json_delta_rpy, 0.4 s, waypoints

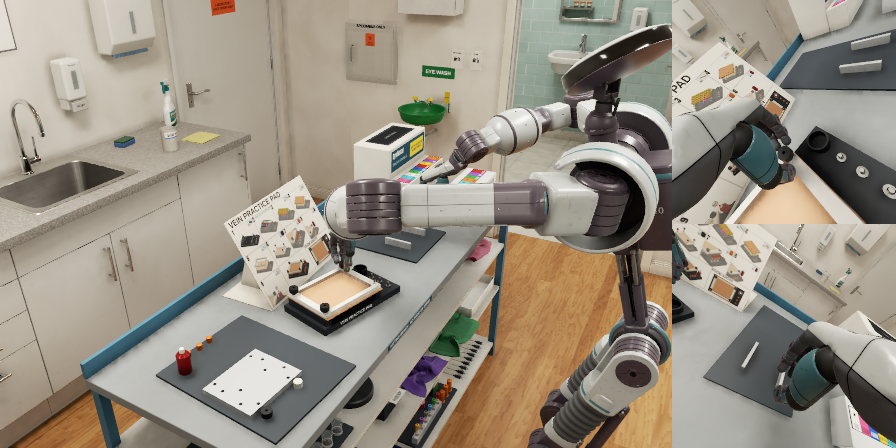R 599 -280 164, 0 1 -100, 100 -5 0, 24, tips 21 35 153, 30 80 155, 6 80 154. L 736 103 89, 1 0 -100, -79 61 -1, 35, tips 21 -31 153, 34 -86 155, 9 -86 154. Base. Camera -115 1495 1023, 48 -76 -44, -85 -52 -3

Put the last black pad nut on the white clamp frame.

{"right": {"position": {"x": -0.1, "y": 0.0, "z": 0.6}, "grip": 0.21, "thumb": {"thumb_x": 0.1, "thumb_y": -0.7, "thumb_z": 0.1}, "index": {"index_x": 0.0, "index_y": 0.1, "index_z": 0.0}, "middle": {"middle_x": 0.0, "middle_y": -0.6, "middle_z": 0.0}}, "left": {"position": {"x": -3.0, "y": 11.5, "z": 36.7}, "rotation": {"roll": 0.0, "pitch": 0.0, "yaw": 6.5}, "grip": 0.30, "thumb": {"thumb_x": 0.3, "thumb_y": -0.1, "thumb_z": -0.2}, "index": {"index_x": -0.2, "index_y": -0.1, "index_z": 0.0}, "middle": {"middle_x": 0.1, "middle_y": 1.1, "middle_z": 0.0}}, "base": {"forward": -0.1, "left": 0.1, "turn_left": 0.0}}
